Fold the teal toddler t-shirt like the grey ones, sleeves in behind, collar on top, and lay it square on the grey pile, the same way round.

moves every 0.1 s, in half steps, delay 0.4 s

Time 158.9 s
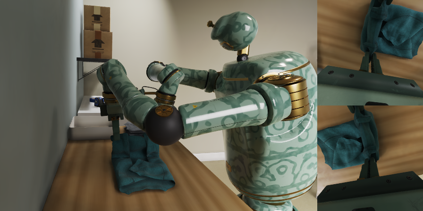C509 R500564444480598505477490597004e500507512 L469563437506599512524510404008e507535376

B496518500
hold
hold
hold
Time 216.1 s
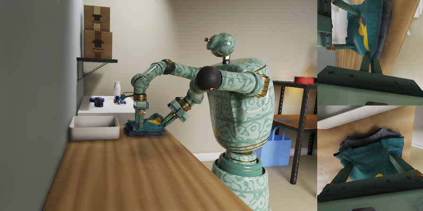C509 R477577545500600500476500597110e512501605 L509574538429571495569570515008e547511472

R503492499500472500500
R503492499500470500494
R503490499500468500500
R502490501499468502495
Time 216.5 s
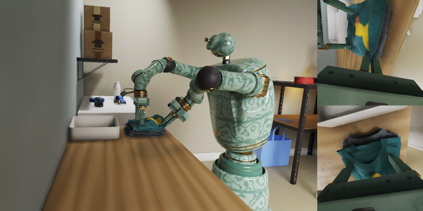C509 R478573545500600500468500595098e512498606 L509573538429571495569570515008e547511472

R500490500499468502500
R501490498500466500494
R503490499500464500500
R503490499500464500494
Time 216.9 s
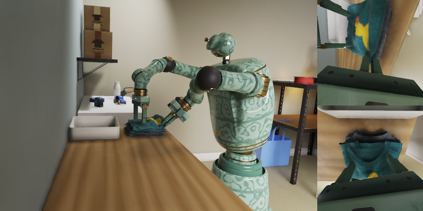C509 R478571544500600500448500585087e512497606 L509573538429571495569570515008e547511472

R503490499500464500500
R503490499500464500494
R503490499500464500500
R501490498500464500494
